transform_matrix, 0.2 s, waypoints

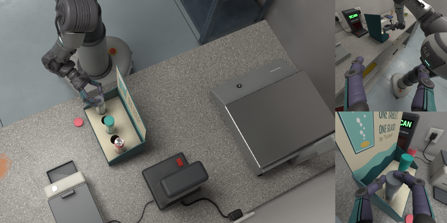R 259 -437 144, 89 -30 -35, -24 -95 21, 17, tips 0 -12 95, 8 9 95, -8 22 98. L 298 71 372, -18 -83 -53, -98 21 1, 83, tips 0 50 96, 8 -49 97, -8 -49 97. Camera 487 -801 1239, -2 34 -94, 95 31 10
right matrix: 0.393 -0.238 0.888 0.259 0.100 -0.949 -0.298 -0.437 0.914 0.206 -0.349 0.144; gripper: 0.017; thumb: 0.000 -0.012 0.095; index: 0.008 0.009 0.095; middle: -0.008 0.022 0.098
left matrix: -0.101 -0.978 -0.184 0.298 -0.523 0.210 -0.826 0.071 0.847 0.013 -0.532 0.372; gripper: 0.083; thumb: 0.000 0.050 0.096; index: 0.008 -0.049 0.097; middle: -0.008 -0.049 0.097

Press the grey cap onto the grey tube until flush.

right matrix: 0.404 -0.236 0.884 0.258 0.096 -0.950 -0.297 -0.436 0.910 0.205 -0.361 0.147; gripper: 0.018; thumb: 0.000 -0.013 0.095; index: 0.008 0.011 0.095; middle: -0.008 0.023 0.097
left matrix: -0.101 -0.978 -0.184 0.298 -0.522 0.210 -0.827 0.071 0.847 0.013 -0.532 0.372
